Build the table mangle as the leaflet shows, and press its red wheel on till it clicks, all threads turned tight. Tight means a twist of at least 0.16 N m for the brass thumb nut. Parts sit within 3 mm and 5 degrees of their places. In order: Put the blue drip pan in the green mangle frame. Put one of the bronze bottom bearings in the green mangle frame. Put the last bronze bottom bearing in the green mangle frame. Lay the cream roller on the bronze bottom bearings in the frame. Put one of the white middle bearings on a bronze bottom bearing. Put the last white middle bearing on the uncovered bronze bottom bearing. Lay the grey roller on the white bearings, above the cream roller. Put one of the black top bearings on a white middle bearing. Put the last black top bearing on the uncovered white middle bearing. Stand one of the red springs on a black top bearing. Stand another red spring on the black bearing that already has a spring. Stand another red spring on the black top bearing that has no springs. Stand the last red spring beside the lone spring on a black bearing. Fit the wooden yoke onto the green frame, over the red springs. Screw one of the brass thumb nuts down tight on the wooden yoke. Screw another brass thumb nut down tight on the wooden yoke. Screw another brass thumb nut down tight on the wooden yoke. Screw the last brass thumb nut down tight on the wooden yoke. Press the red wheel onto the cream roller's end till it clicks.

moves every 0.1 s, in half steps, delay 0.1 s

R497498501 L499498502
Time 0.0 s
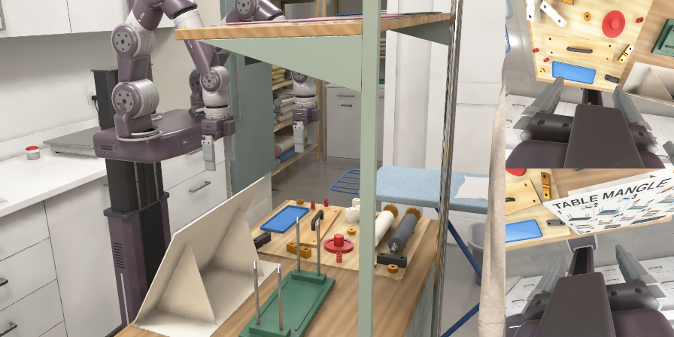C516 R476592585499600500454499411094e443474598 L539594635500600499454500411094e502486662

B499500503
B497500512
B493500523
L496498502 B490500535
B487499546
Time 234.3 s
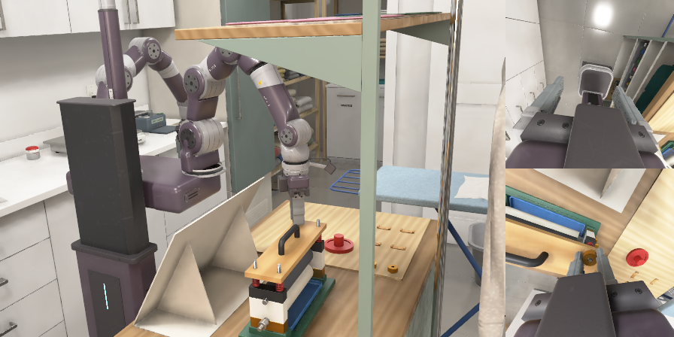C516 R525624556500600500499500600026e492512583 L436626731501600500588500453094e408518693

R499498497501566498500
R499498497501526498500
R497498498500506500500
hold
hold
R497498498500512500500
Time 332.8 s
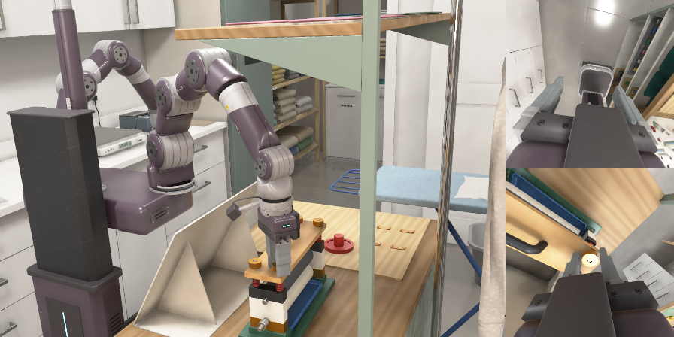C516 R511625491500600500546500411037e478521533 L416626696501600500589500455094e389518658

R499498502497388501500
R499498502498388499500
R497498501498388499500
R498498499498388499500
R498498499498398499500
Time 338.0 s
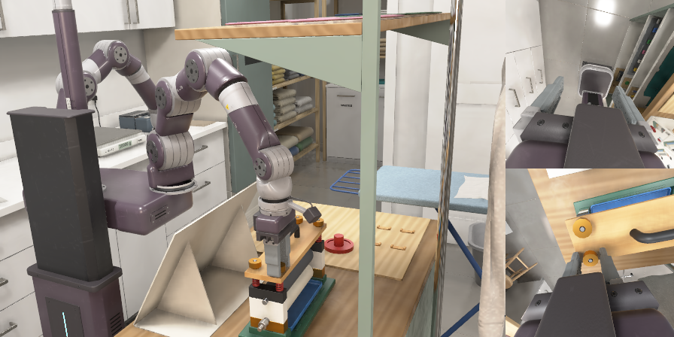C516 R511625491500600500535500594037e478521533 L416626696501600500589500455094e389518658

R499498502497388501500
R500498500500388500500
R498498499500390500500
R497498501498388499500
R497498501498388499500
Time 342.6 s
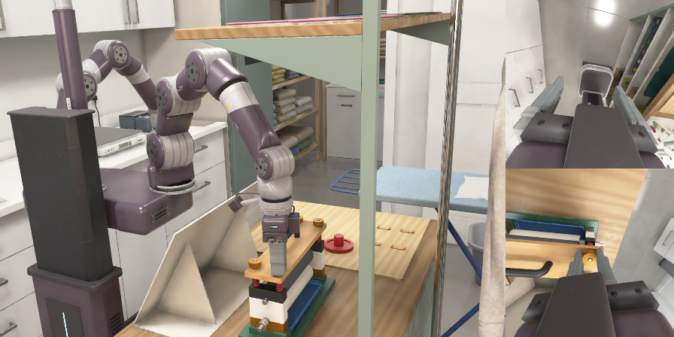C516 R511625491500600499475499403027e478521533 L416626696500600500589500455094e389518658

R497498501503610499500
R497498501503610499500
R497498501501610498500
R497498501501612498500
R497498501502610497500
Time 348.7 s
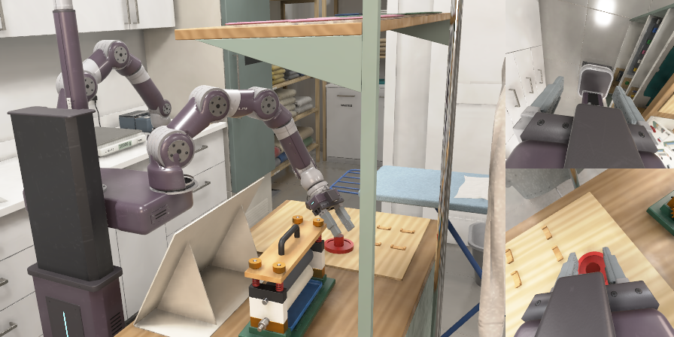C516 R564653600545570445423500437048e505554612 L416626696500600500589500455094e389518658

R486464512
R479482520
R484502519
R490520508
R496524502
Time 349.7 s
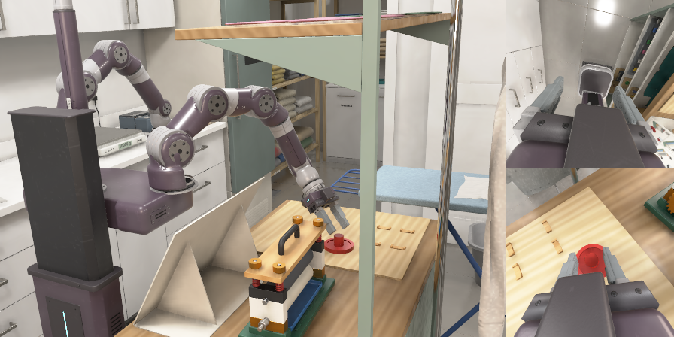C516 R561652604545571446423500437048e503553614 L416626696501600500589500455094e389518658

R498500499
hold
hold
hold
R497510498500502500500
R497522498
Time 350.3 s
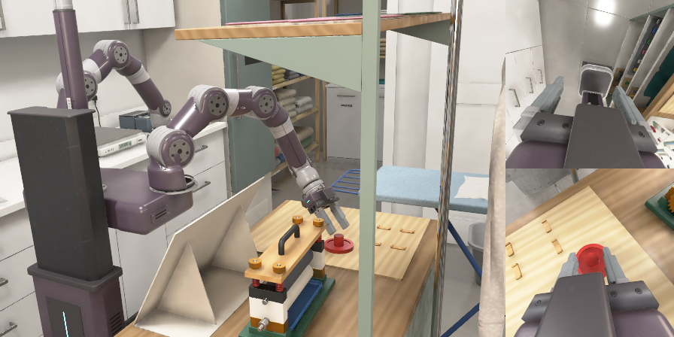C516 R561653604545571446423500437048e503554614 L416626696500600500589500455094e389518658

R498528499
R498530499
R498522499
R498512499
R496506500
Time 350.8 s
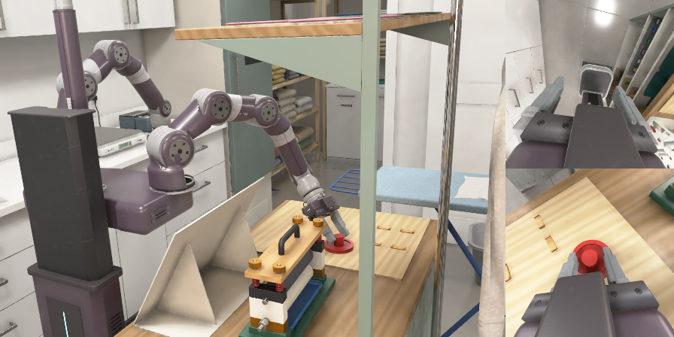C516 R561660604544571445422500437048e504560615 L416626696500600500589500455094e389518658

hold
hold
R498498499500500500460
R498498499500500500460
R498498499500500500460
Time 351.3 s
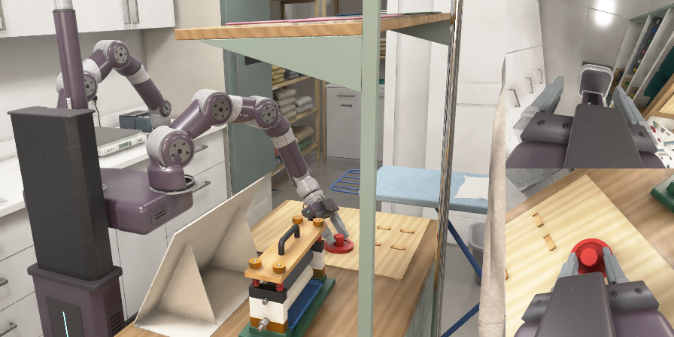C516 R561661604544571445422500437043e504561615 L416626696501600500589500455094e389518658

R498498499500500500490
R498498499500500500490
R498498499500500500490
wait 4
R497476498
R499456495
R500448477503506507500
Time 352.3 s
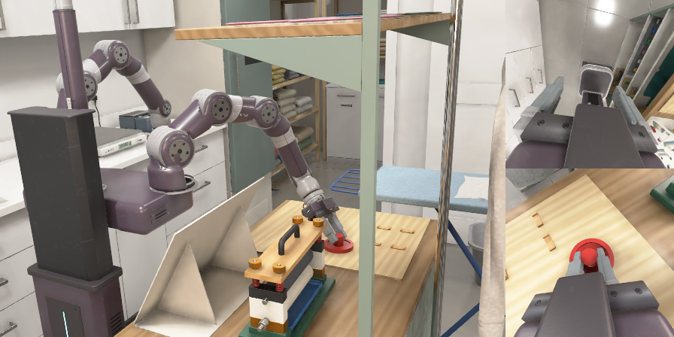C516 R561660604544571445422500437028e504560615 L416626696500600500589500455094e389518658

R500450453510512515500
R503456420518518525500
R507466395526520530500
R508478381532524528500
R510486378536528526500
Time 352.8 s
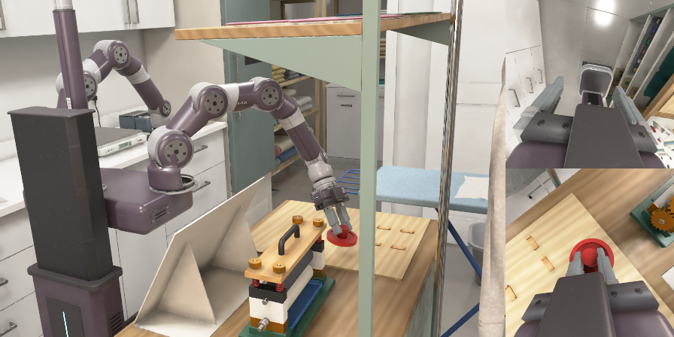C516 R562649588525583451416494446028e508545601 L416626696501600500589500455094e389518658

R510492378539532521500
R510498382541534517500
R511500397543528510500
R514500415541520501500
R510498441531512495500
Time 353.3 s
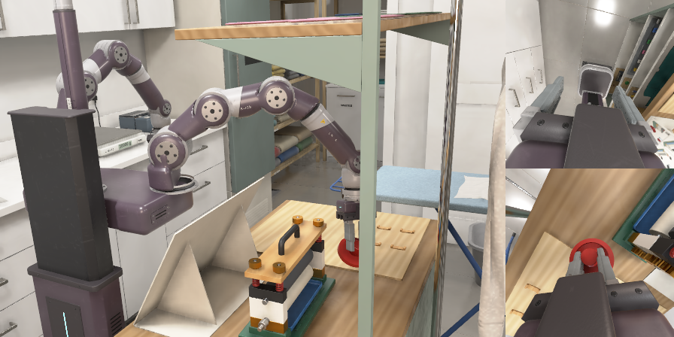C516 R565648556498598483405492469028e516543570 L416626696501600500589500455094e389518658

R504496465519506495500
R502496485509502496500
R499498495504500498500
hold
hold
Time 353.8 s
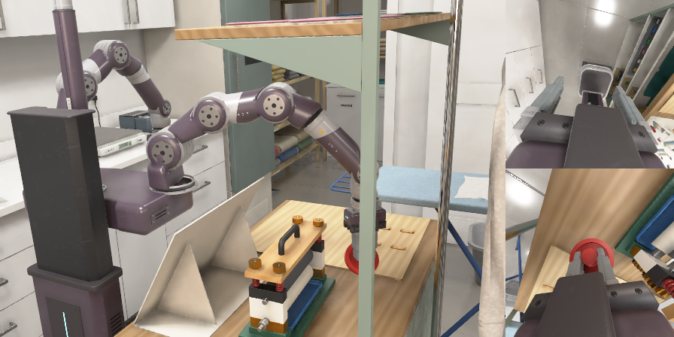C516 R567648547500600500403500475028e515545559 L416626696501600500589500455094e389518658

R497496501
hold
hold
hold
B497500500
B489500500
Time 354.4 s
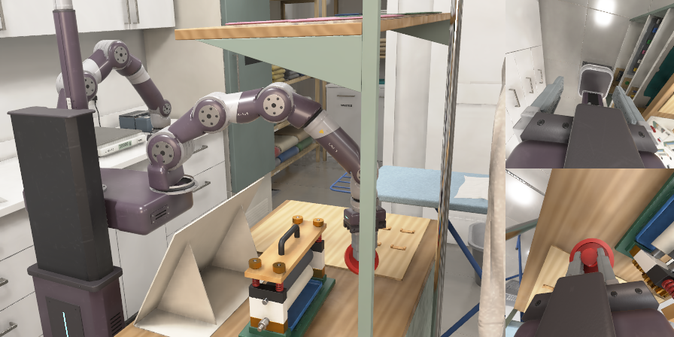C516 R567648547500600500403500475028e515545559 L416626696500600500589500455094e389518658

B477500500
B464500500
B454500501
B446500501
B440500500
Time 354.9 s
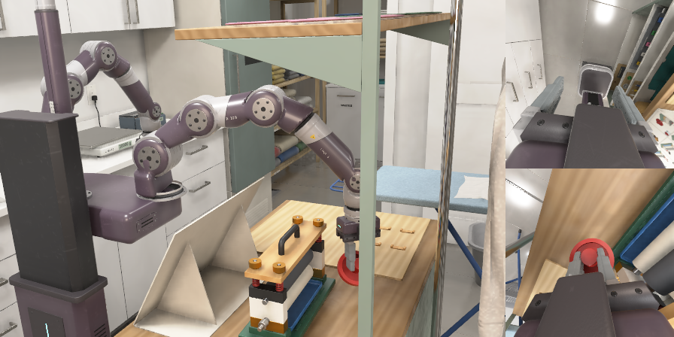C516 R559648532500600500403500475028e508545546 L408626680501600500589500455094e382518644

B436500500
B435500501
B438500501
B442500500
B448500500
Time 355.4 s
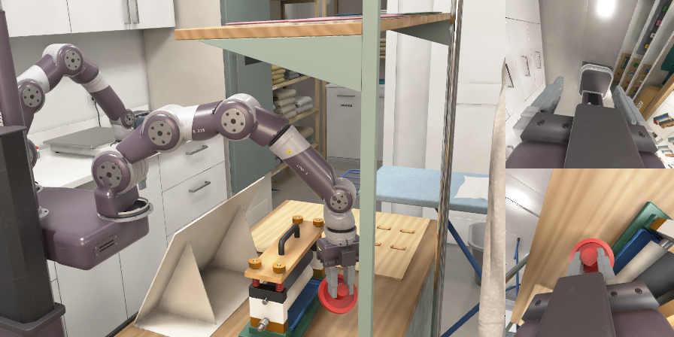C516 R544648501500600500403500474028e494545516 L393626650501600500589500455094e367518615

B456500501
B466500501
B478500500
hold
hold
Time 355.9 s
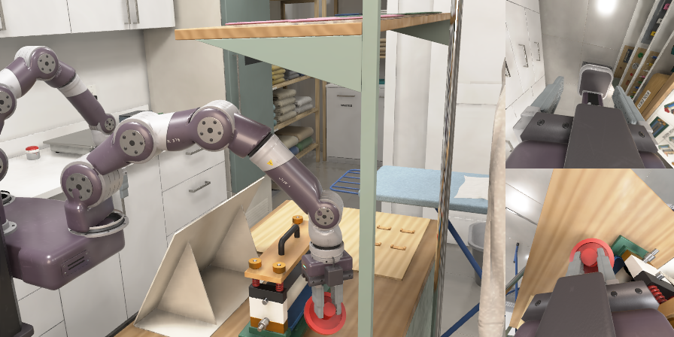C516 R535648484500600500403500474028e484545497 L384626632501600501589500455094e357518596

hold
hold
hold
hold
R484498484503504502500
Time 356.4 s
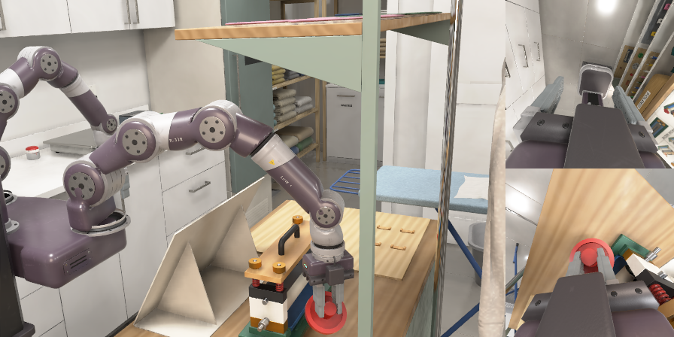C516 R536648485500600500403500474028e484545497 L384626634500600500589500455094e357518596

R473500467508508502500
R461500449513514501500
R448496431519520500500
R430492426528524496500
R417490429537526492500
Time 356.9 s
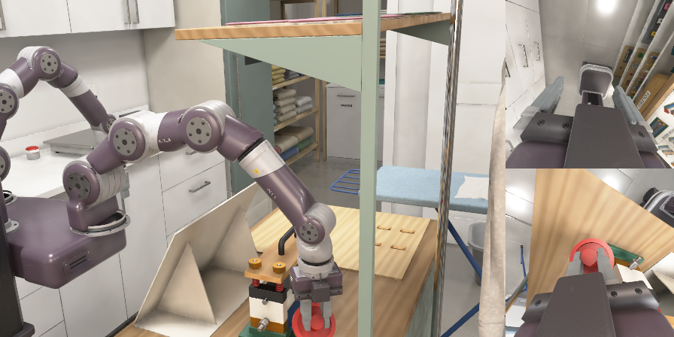C516 R526648473500599512401502487028e480544487 L385626634500600500589500455094e357518596

R406494446546530486500
R398500464554536481500
R401510483554540476500
R410518498550542474500
R431526510537536480500
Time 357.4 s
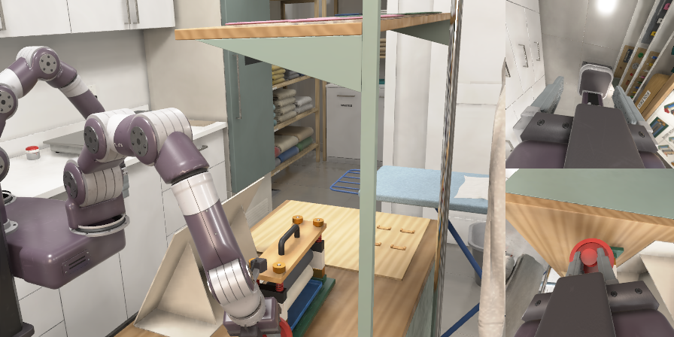C516 R501649463527582551404516524028e462542464 L384626633501600500589500455094e357518596

R454528522525524489500
R478526533515512495500
R498520538508504498500
R507512532
R507504523
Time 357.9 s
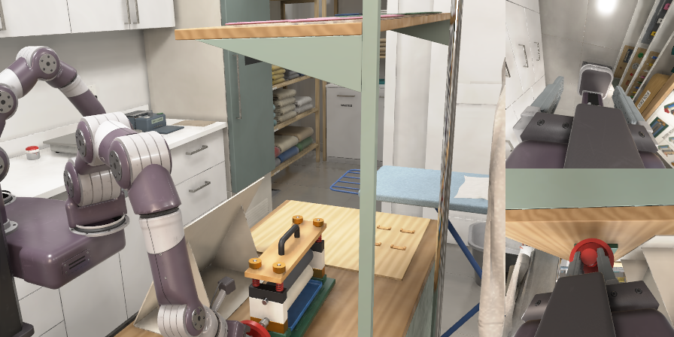C516 R493656471542569559411517542028e454551456 L384626633501600500589500455094e357518596

R503500514
hold
hold
hold
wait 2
R502498501
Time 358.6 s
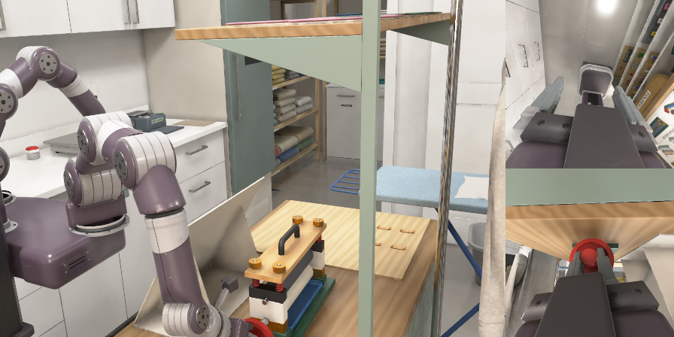C516 R494656473541569559411517542028e456551457 L384626633501600500589500455094e357518596

hold
R499498502
hold
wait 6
R501496510
R503494518
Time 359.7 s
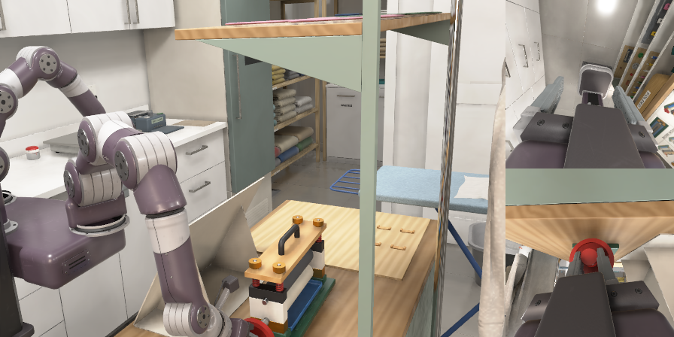C516 R495656473541569559411517542028e456551457 L384626633501600500589500455094e357518596

R504494521
R504496521
R505496519
R506496517
R506498513501500498500
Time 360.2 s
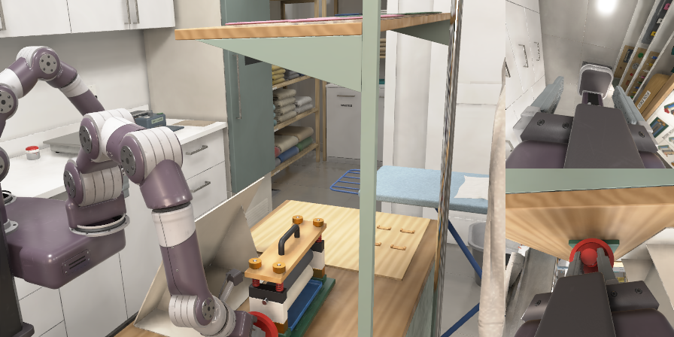C516 R496656478541569559411517542028e458550460 L384626633501600500589500455094e357518596

R503498511
R500498507
R500496504
hold
hold
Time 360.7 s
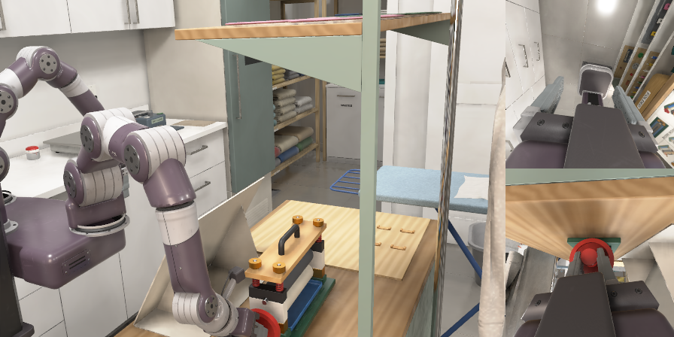C516 R498655481542569559411518542028e459550461 L384626633501600500589500455094e357518596

hold
R502498508
R505500515
R506500517
R506500517
R507502520
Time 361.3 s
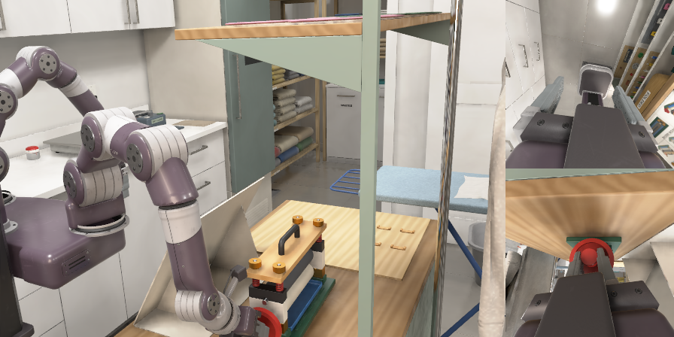C516 R498656482541569559411518542028e460549463 L384626633501600500589500455094e357518596

R509502524
R509502524
R508502521
R503502514
R499500506
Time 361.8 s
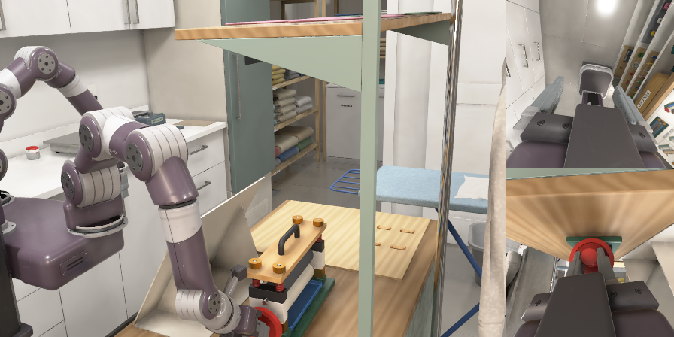C516 R499656482542569559411518542028e460549463 L384626633501600501589500455094e357519596

R497498501
R495498497
R494498494
R493498491
hold
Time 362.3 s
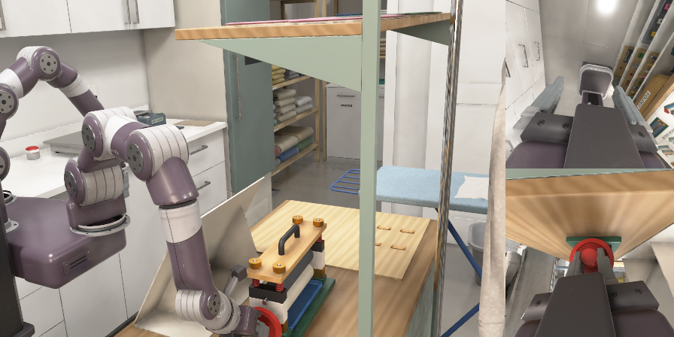C516 R498656482541569559411518542028e460549463 L384626634500600500590500455094e357518596

R496498495
hold
hold
hold
R499498502
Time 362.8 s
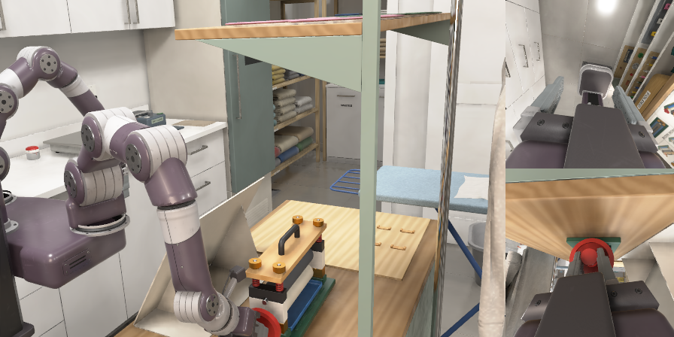C516 R498656481541569559411518542028e459550462 L384626634500600500589500455094e357518596

R501498505
hold
R500498504
hold
hold
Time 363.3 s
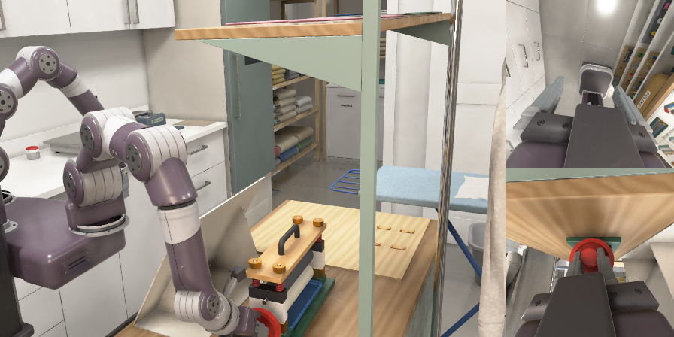C516 R498656482541569559411518542028e460549462 L384626633501600500589500455094e357518595

hold
R499498502500500500519
hold
hold
hold
R498496499
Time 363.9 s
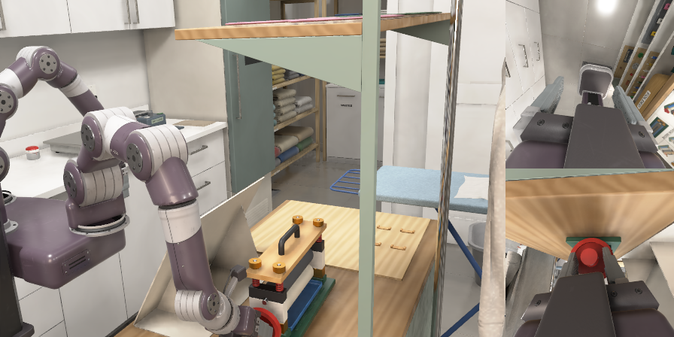C516 R498656482541569559411517542047e460549463 L384626634501600500589500455094e357518596

R492486490
R485476482
R481464477
R481452477
R481440477
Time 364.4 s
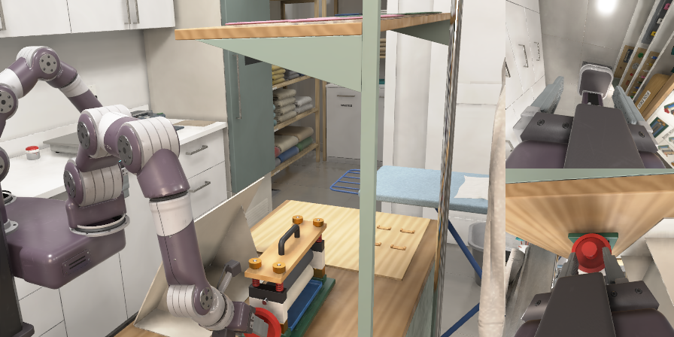C516 R495650478542569559411518542047e457546461 L384626633500600500589500455094e357518596

R482432480
R485434482
R489442484
R490458489
R492476493
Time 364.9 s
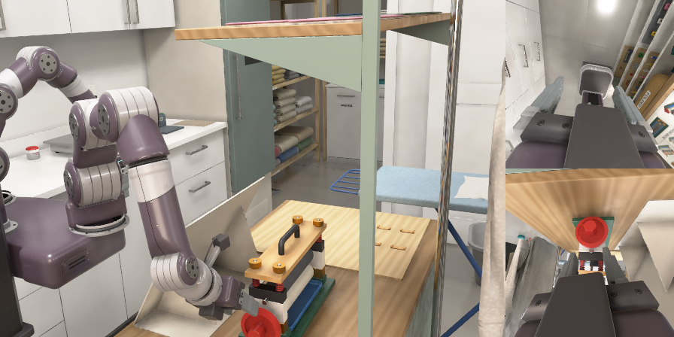C516 R492634473542569559411518542047e449533463 L384626633501600500589500455094e357518596

R497488498
R498492499
Re510492483
hold
Re513494482
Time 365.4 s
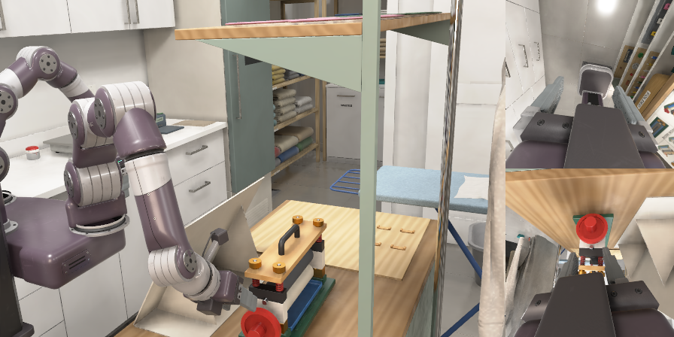C516 R491632472541569559411517542047e448530464 L384626633501600500589500455094e357518595

Re513494482
hold
hold
hold
hold
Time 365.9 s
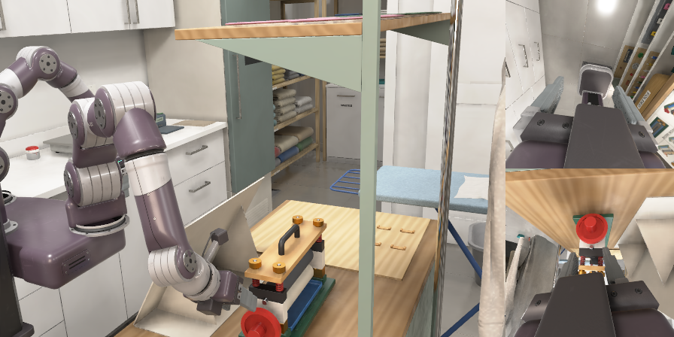C516 R491632472541569559411517542047e448530464 L384626633501600500589500455094e357518595

hold
hold
hold
hold
hold
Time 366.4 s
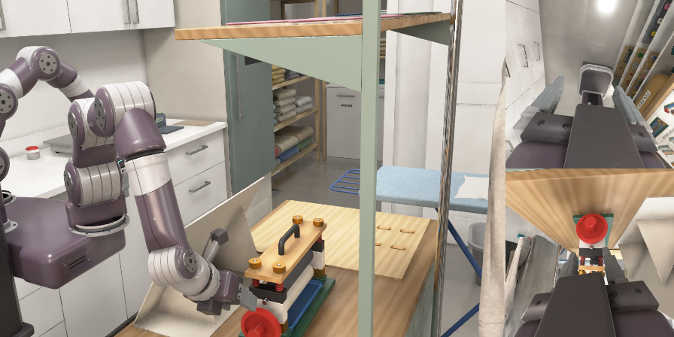C516 R491632472541569559411517542047e448530464 L384626633501600500589500455094e357518595

done
